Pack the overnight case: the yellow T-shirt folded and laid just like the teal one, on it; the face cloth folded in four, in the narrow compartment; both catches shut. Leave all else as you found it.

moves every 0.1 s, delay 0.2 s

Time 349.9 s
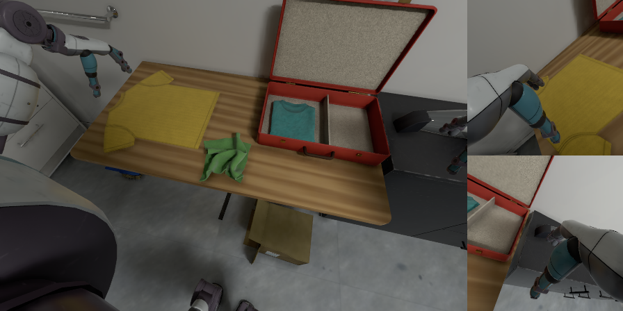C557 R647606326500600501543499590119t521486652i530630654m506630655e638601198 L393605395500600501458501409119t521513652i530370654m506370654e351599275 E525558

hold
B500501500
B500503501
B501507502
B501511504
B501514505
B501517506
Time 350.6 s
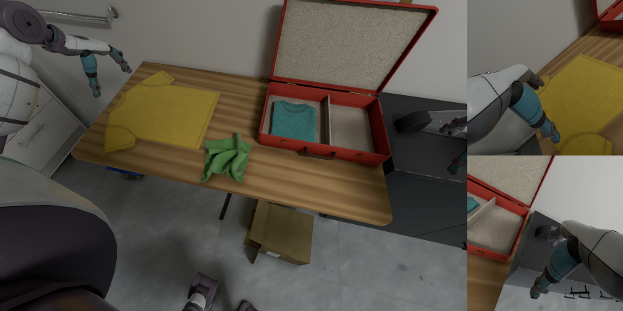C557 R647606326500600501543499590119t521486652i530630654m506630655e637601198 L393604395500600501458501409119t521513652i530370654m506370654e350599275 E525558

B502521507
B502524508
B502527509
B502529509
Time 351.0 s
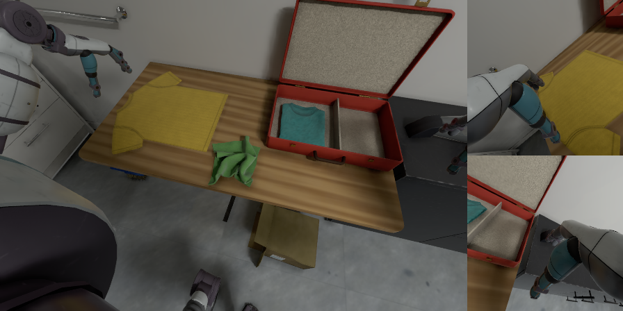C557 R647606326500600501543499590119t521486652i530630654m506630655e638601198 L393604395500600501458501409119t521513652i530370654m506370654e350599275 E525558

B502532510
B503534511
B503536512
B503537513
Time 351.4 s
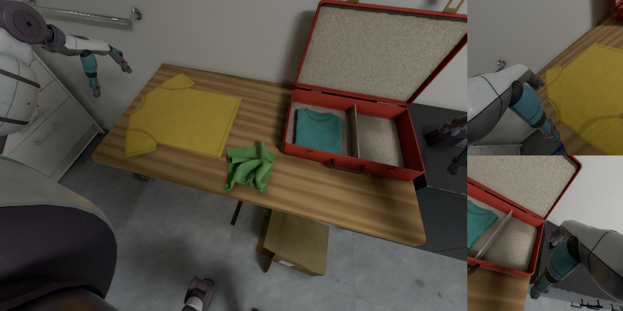C557 R647606326500600501543499590119t521486652i530630654m506630655e638601198 L393605395500600501458501409119t521513652i530370654m506370654e351599275 E525558

B503539513
B503540513
B503541513
B503541514
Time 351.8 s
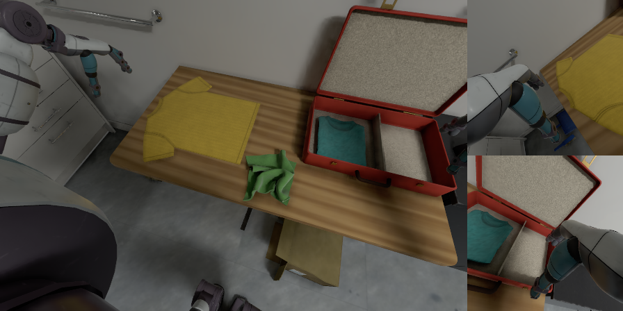C557 R647606326500600501543499590119t521486652i530630654m506630655e638601198 L393605395500600501458501409119t521513652i530370654m506370654e351599275 E525558

B503541514
B503541514
B503540513
B503539513
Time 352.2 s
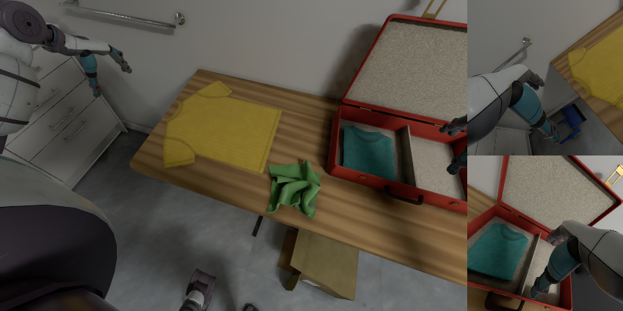C557 R647606326500600501543499590119t521486652i530630654m506630655e638601198 L393605395501600501458501409119t521513652i530370654m506370654e351599275 E525558

B502538512
B502537512
B503536512
B503534512
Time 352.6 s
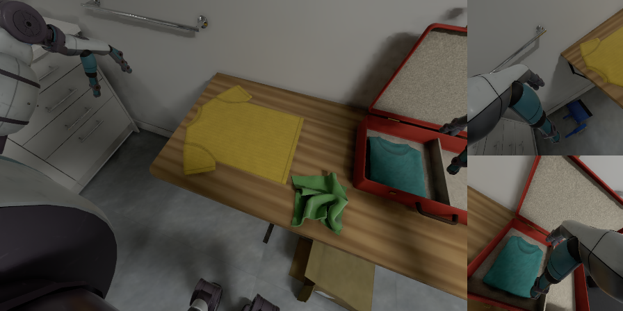C557 R647606326500600501543499590119t521486652i530630654m506630655e638601198 L393605395501600501458501409119t521513652i530370654m506370654e351599275 E525558

B502531510
B502528509
B502525508
B502523508
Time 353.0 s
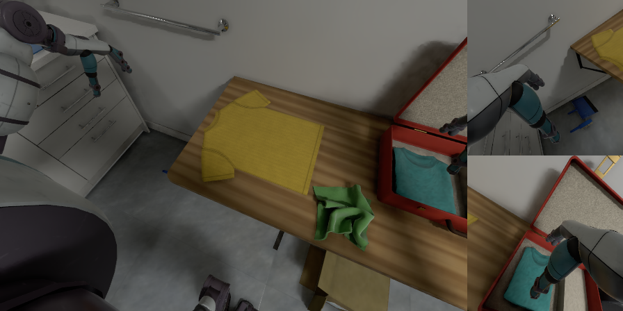C557 R647606326500600501543499590119t521486652i530630654m506630655e638601198 L393605395501600501458501409119t521513652i530370654m506370654e351599275 E525558

B501520507
B501517506
B501513504
B501509503
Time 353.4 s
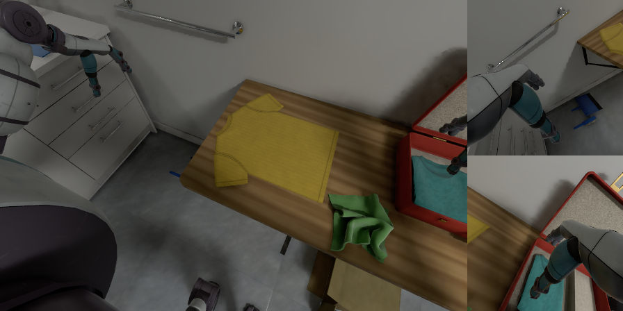C557 R647606326500600501543499590119t521486652i530630654m506630655e638601198 L393605395501600501458501409119t521513652i530370654m506370654e351599275 E525558

B501506502
hold
hold
hold
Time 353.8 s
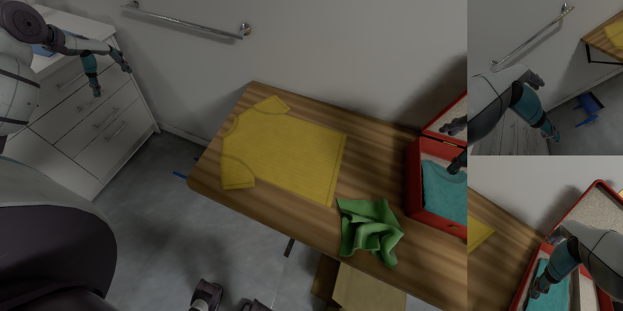C557 R647606326500600501543499590119t521486652i530630654m506630655e638601198 L393605395501600501458501409119t521513652i530370654m506370654e351599275 E525558

hold
hold
hold
E498500
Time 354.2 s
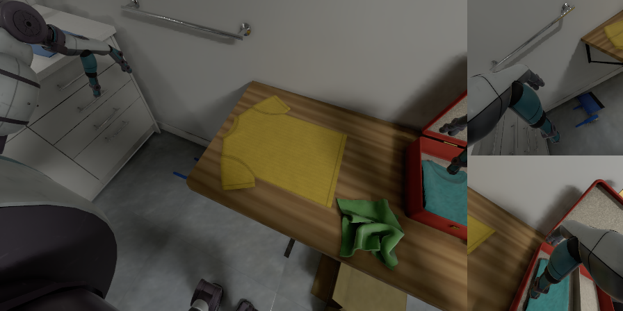C557 R647606326500600501543499590119t521486652i530630654m506630655e638601198 L393605395500600501458501409119t521513652i530370654m506370654e351599275 E525558

E481499
E453497
E424495
E410494
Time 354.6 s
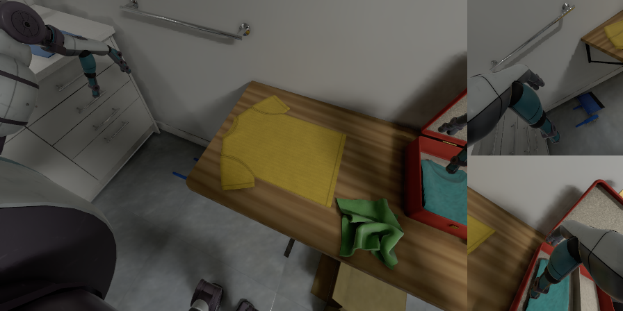C557 R646606328500600501541499591119t521486652i530630654m506630655e638601200 L391605394500600501459501409119t521513652i530370654m506370654e350599273 E525558

E417494
E444496
hold
hold
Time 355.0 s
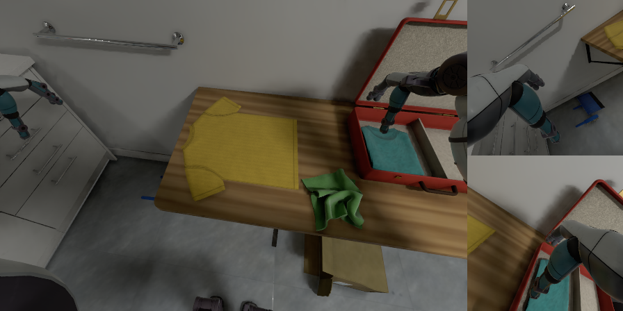C556 R607606370500600501510499599119t521486652i530630654m506630655e641601246 L345605351500600501490501400119t521513652i530370654m506370654e345599223 E506557

hold
hold
hold
hold
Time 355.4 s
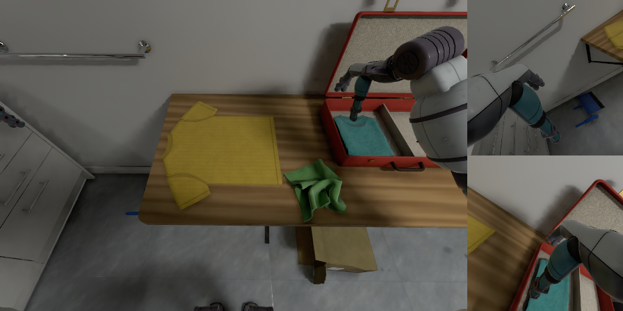C556 R593607380500600501500499600119t521486652i530630654m506630655e639601260 L333605334500600501500501400119t521513652i530370654m506370654e346600208 E500556

R495500496500499500500t500501501i500499501m500498500 L509500497t500499500i500501500m500502500
R490500492500498500500t500505501i500495501m500495500 L519500495t500495501i500505501m500505500
R486500489500497500500t500508501i500492501m500492500 L525500493t500492501i500508501m500508500
R485500488500497500500t500511501i500491500m500490500 L527500493t500490501i500510501m500510500
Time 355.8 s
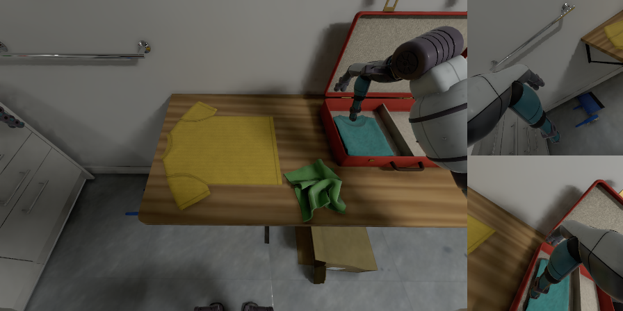C556 R592607379500600501500499600119t521486652i530630654m506630654e639601260 L334605334500600501500501400119t521513652i530371654m506370654e347600207 E500556

R484501487500497500500t500512501i500495499m500489500 L530501492t500489500i500510500m500511500
R482501486500496500500i500497498m500489500 L532502492t500489500i500510500m500511500
R482502485500496500500i500496499m500489500 L533502491t500489500i500510500m500511500
R481502485499496500500t500501498i500493499m500489500 L535502491t500489500i500511500m500511500
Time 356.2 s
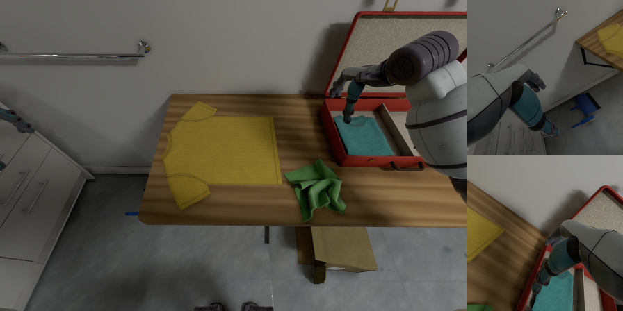C556 R586607375500600501496499600100t521497654i530617656m506619654e639602258 L346605331500600501500501400100t522502653i530382655m506381654e349603204 E500556

R481503485499496500500t500504499i500490500m500488500 L537502491t500489500i500511500m500512500
R480503485500496501500t500508500i500489500m500488500 L538503491t500489500i500510500m500512500
R479504483500495501500t500510500i500489500m500488500 L539504490t500490500i500510500m500512500
R479504483499495500500t500511500i500489500m500489500 L540504490t500491500i500511500m500511500
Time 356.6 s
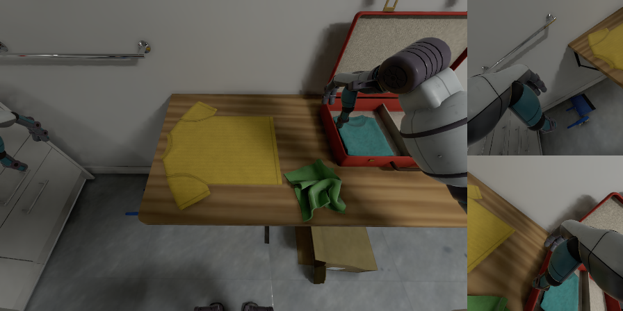C555 R578608368500600501490499599083t522504654i530609654m506605654e639604257 L360606327500600501501501400073t522489653i530396655m506395654e352606202 E500556

R480505483499495500500t500510500i500489500m500489500 L541504490t500491500i500511500m500510500
R480506483500495500500t500510500i500489500m500495500 L541506491t500491500i500505500m500505500e507508501
R480507483500495500500t500510500i500495500m500496500 L541506492t500498500i500504500m500504500e507509502
R480506484499495500500t500510500i500495500 L542506492t500497500i500502500e506507504
